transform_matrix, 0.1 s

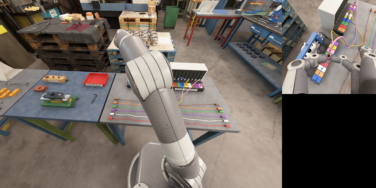R 647 209 223, 30 -48 -82, -88 -48 -5, 7, tips 0 -17 158, 30 99 175, 0 14 161, -30 94 177. Base. Camera 16 167 677, 63 9 -77, 14 -99 0
matrix: 0.372 -0.877 0.303 0.647 -0.736 -0.478 -0.479 0.209 0.565 -0.045 -0.824 0.223; gripper: 0.007; thumb: 0.000 -0.017 0.158; index: 0.030 0.099 0.175; middle: 0.000 0.014 0.161; ring: -0.030 0.094 0.177
base: 0.000 0.000 0.000

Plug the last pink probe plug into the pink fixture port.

matrix: 0.361 -0.839 0.408 0.673 -0.587 -0.544 -0.599 0.180 0.724 -0.023 -0.689 0.215; gripper: 0.000; thumb: 0.000 0.006 0.142; middle: 0.000 -0.022 0.132
